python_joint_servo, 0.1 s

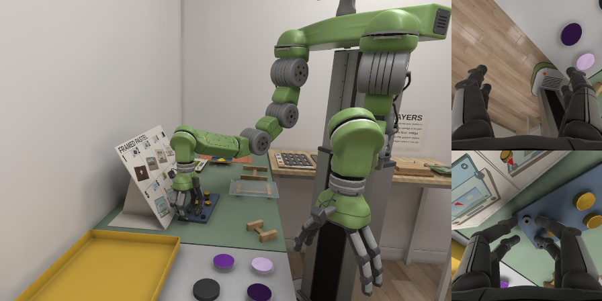R joints -9 7 37 60 136 132 -62, 536 -103 28, -3 7 -100, -91 -40 0, 26, tips 18 -21 146, 18 21 146, -18 21 147, -18 -20 146. L joints 31 -27 87 53 61 -148 130, 411 393 139, 0 0 -100, 17 -98 0, 126, tips 18 74 147, 18 -74 147, -18 -74 147, -18 74 147. Torso joints 720. Base. Camera 823 708 478, -44 -86 -26, -89 45 4
right.servo_j([-0.164, 0.127, 0.637, 1.045, 2.373, 2.307, -1.079])
right.gripper.move(0.026)
right.move_thumb(0.018, -0.021, 0.146)
right.move_index(0.018, 0.021, 0.146)
right.move_middle(-0.018, 0.021, 0.147)
right.move_ring(-0.018, -0.020, 0.146)
left.servo_j([0.535, -0.475, 1.526, 0.924, 1.057, -2.592, 2.267])
left.gripper.move(0.126)
left.move_thumb(0.018, 0.074, 0.147)
left.move_index(0.018, -0.074, 0.147)
left.move_middle(-0.018, -0.074, 0.147)
left.move_ring(-0.018, 0.074, 0.147)
torso.move(0.720)
base.move(0.000, 0.000, 0.000)

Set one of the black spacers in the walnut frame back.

right.servo_j([-0.164, 0.127, 0.637, 1.045, 2.374, 2.306, -1.078])
right.gripper.move(0.012)
right.move_thumb(0.018, -0.012, 0.146)
right.move_index(0.018, 0.012, 0.146)
right.move_middle(-0.018, 0.011, 0.147)
right.move_ring(-0.018, -0.011, 0.146)
